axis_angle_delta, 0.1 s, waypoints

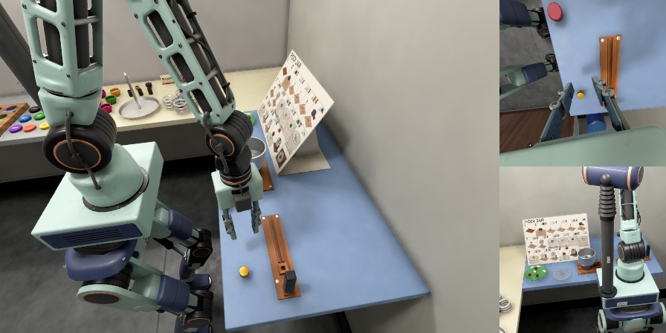R 321 -98 908, 1 -6 -100, 99 15 0, 46. Base. Camera 320 -415 1435, 6 71 -70, 99 -14 -5

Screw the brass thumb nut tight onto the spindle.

position: -0.8 -4.6 -1.5; rotation: -0.97 -0.23 0.07 2.2
base: 0.1 -0.1 0.0
